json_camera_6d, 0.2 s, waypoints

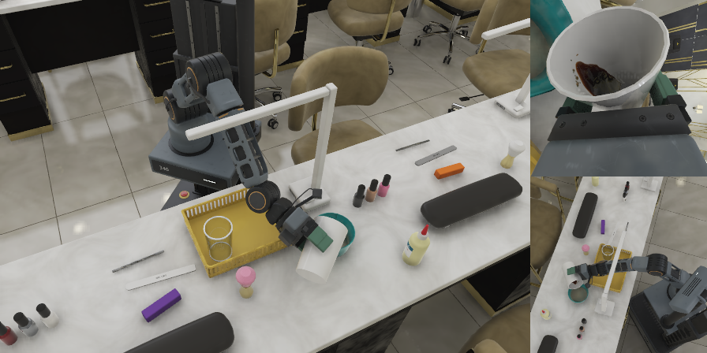R 133 175 1030, 73 66 -17, 14 -39 -91, 84. Camera 973, 2 -68 -73
{"arm": {"position": [0.133, 0.175, 1.030], "rotation": [0.668, -0.638, 0.382, 0.144, -0.393, -0.908], "gripper": 0.084}}

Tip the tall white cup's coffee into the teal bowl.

{"arm": {"position": [0.133, 0.174, 1.030], "rotation": [0.663, -0.621, 0.418, 0.157, -0.431, -0.889], "gripper": 0.074}}
